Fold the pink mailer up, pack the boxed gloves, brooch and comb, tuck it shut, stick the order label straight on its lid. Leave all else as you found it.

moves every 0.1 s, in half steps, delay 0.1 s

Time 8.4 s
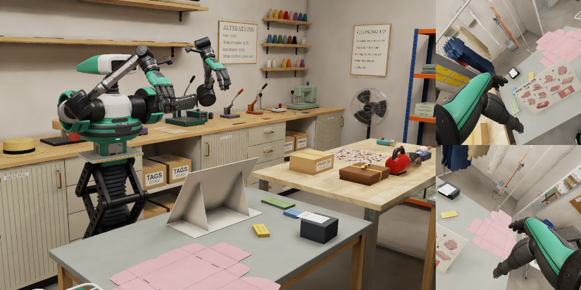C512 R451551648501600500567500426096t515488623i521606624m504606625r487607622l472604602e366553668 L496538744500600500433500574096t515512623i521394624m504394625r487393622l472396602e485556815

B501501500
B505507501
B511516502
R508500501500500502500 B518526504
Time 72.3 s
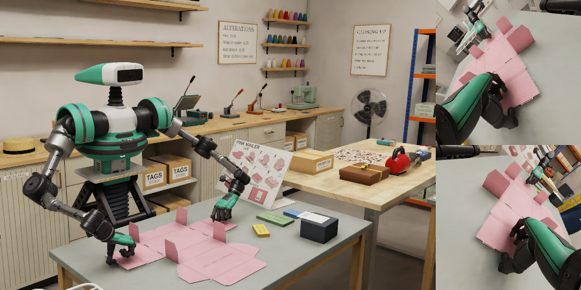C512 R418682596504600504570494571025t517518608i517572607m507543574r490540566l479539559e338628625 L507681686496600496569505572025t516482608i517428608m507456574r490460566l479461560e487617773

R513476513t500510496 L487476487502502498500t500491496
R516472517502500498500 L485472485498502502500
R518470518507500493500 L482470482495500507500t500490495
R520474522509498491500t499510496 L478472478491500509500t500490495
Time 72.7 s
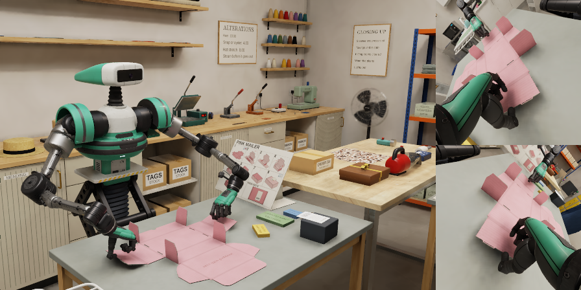C512 R419678597502600501570498571025t517518607i517572607m507543574r490540566l479539559e337626624 L506677686499600498569502572024t517482607i517428608m507456574r490460566l479461560e488616774

R520476520511498491500 L478476480489502511500
R502484504511500491500 L496484498491502511500t500491497
R482498482511500493500 L516498519493502511500
R471528468509500493500t500504500 L531528529493500509500t500498501
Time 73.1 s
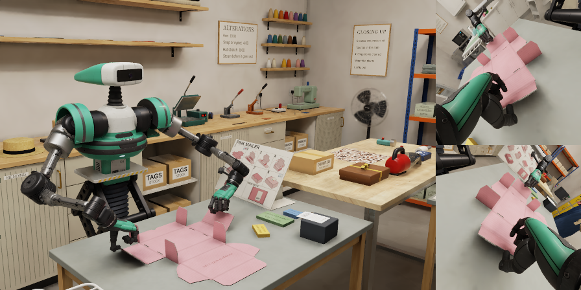C512 R421672599508599507570489571019t516523604i517572607m507543574r490540566l479539559e337626625 L504671684493599492569511571018t516475603i517428608m507456574r490460566l479461560e488615775

R473554472507500493500t500496502 L527554528493500507500t500505503
R487558489t500494502 L511558515496500504500t500507503
R502540504t500495502 L498540498
R520518520t500497501 L480520480t500503501e499506490
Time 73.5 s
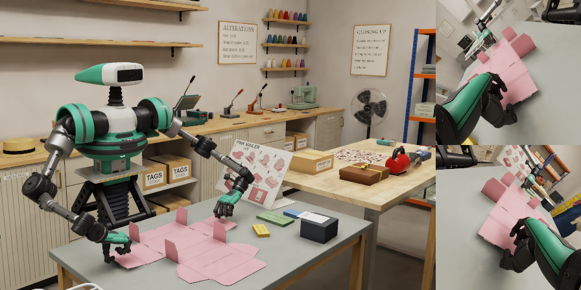C512 R416680594512598513569482570019t516524605i517572607m507543574r490540566l479539559e338628625 L509679689488598488568518571019t517476605i517428608m507456574r490460566l479461560e486618774

R529500532500500500500 L469502469
R531472531502500498500 L467472467498500500500
R534446537504498496500 L463444463494500505500
R538430543507498493500t499507497 L456428460493502509500t498492497
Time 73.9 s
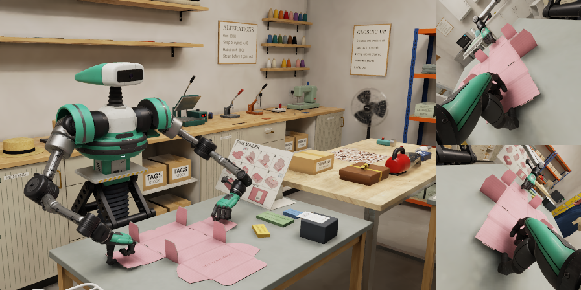C512 R420681597512599512569483570028t517515608i517572607m507543574r490540566l479539559e339629626 L506680685489599488568516571028t518485609i517428608m507456574r490460566l479461560e486618773

R542428546509498491500t499510497 L454428456493502509500t498490496
R542440544509500493500t499510497 L456438456493500509500t498490497
R537438535507500493500 L468436461493498509500t500494498
R535444535507500493500t500505499 L465444465493500507500
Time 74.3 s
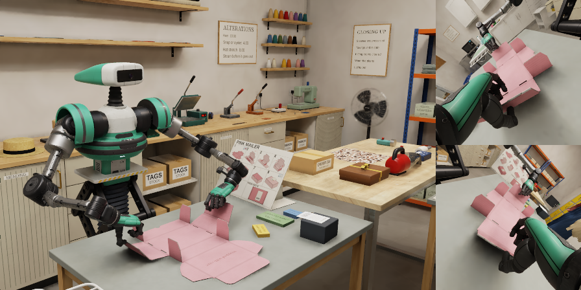C512 R427666605516597516568477570022t517521606i517572607m507543574r490540566l479539559e339628626 L498665678484597484568523570022t516479605i517428608m507456574r490460566l479461560e487617774

R527460530506500495500 L469460473494500505500t501497500
R498502500t500502500 L500502502
R465542465t500501500 L535542535t501498500e497498512
R447556445t500500501 L553556555
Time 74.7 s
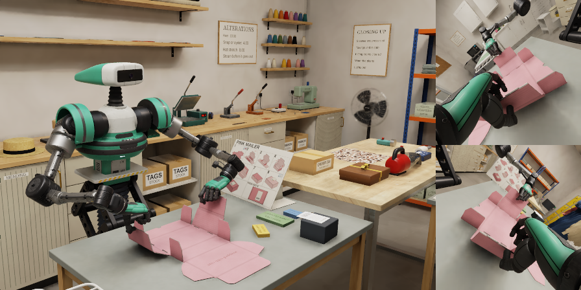C512 R431659610519596520567473569018t516524605i517572607m507543574r490540566l479539559e340629626 L494658673481596480567527569020t516477605i517428608m507456574r490460566l479461560e487617773

R442544441t500499501 L556544559t500500501
R442510441t501498501 L558510561t500501501
R447480445t501497501 L555480555t500502501
R467476465 L533478535t500503500
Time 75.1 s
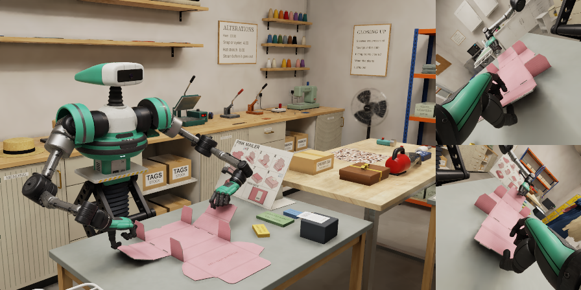C512 R420667598519596520567472569019t516524606i517572607m507543574r490540566l479539559e337627625 L505665685481596480566528569019t517476606i517428608m507456574r490460566l479461560e487616777

R487490487500500500500t500498500 L511490513t500502500
L500500502
hold
R500502502 L498496496502502500500
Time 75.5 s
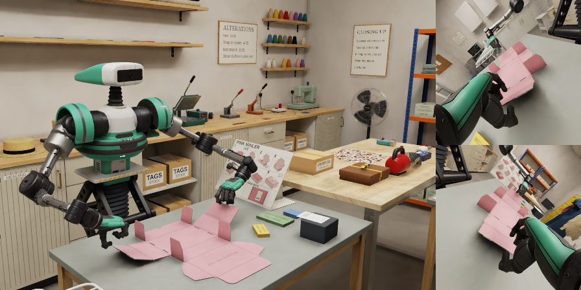C512 R416664593520596520567472569022t517521606i517572607m507543574r490540566l479539559e336625624 L509663689481596480567528569022t517479606i517428608m507456574r490460566l479461560e487614778

R503508506498500502500 L486470479509502493500
R505518508496502504500 L468446457515502485500
R505524510494502505500 L446452439515502485500
R505524510494502505500 L429476430511502489500e511500465
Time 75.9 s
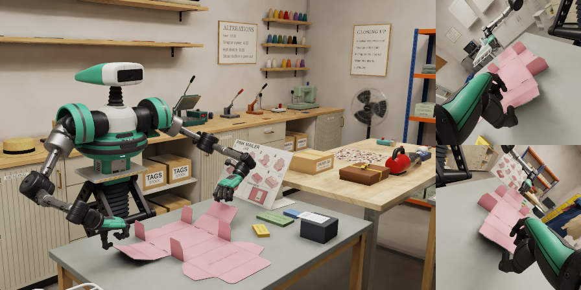C512 R416666594518597519568474569022t517521606i517572607m507543574r490540566l479539559e336626624 L507657685486598486569520570022t517479606i517428608m507456574r490460566l479461560e489612777

R507522507494502505500e498500500 L419492425507502491500
R507522507496500504500 L417498423507500491500
R507522507496500504500 L415500423505500493500
R507524509496500502500 L415500425505500493500
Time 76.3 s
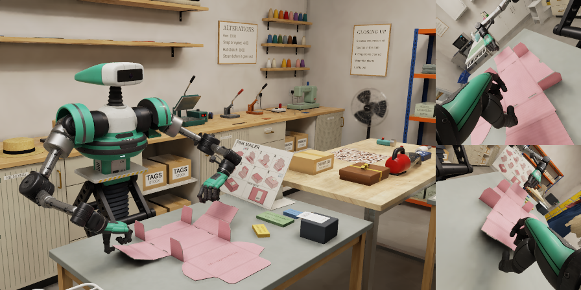C512 R417671596515598515569479569022t517521606i517572607m507543574r490540566l479539559e335626625 L491654670493600494570509570022t517479606i517428608m507456574r490460566l479461560e490613768

R507524507496500502500 L413500426505500493500
R507524505 L417502427505500493500
R507522505498500502500 L432518440505500493500
R507520507 L450540456
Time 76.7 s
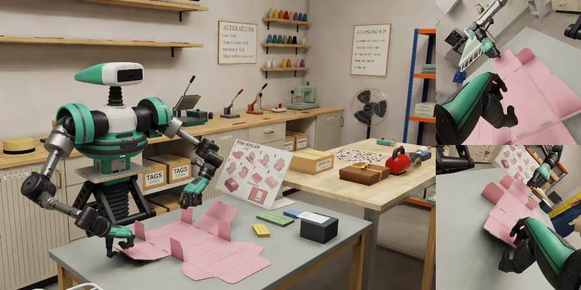C512 R419676597513598513570482570022t517521606i517572607m507543574r490540566l479539559e337627626 L473655655498600498571503571022t517479606i517428608m507456574r490460566l479461560e489617753

R507518507 L470564475500500498500
R505516506 L485580489
R505514506 L494582497
R505512506 L496576496
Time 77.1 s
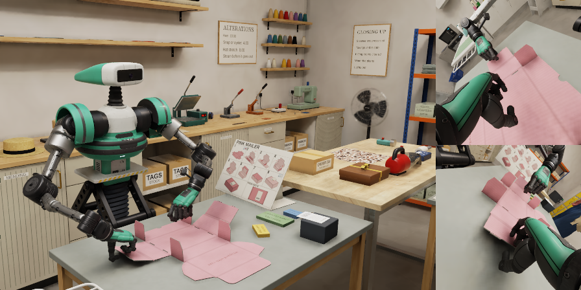C512 R420680598512598513570482570022t517521606i517572607m507543574r490540566l479539559e338629627 L466667648500600500571500571022t517479606i517428608m507456574r490460566l479461560e485622746

R504510504 L496562498e490514497
R502508504 L498548500
L500528502
hold
